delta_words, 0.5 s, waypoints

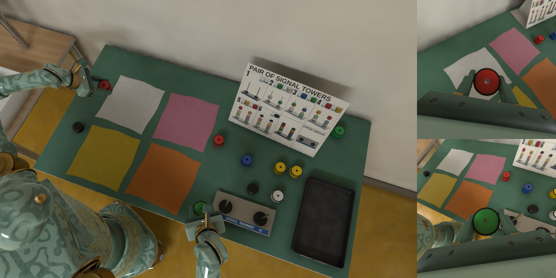R -28 917 106, -15 75 65, 97 -1 24, 49. L -422 974 597, 62 75 25, 37 1 -93, 49. Base. Camera 2005, 0 94 35, 100 0 0

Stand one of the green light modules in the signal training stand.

R right 0 close 6 L right 18 up 44 near 91 tipnear 1 cw 18 close 6 B500499501
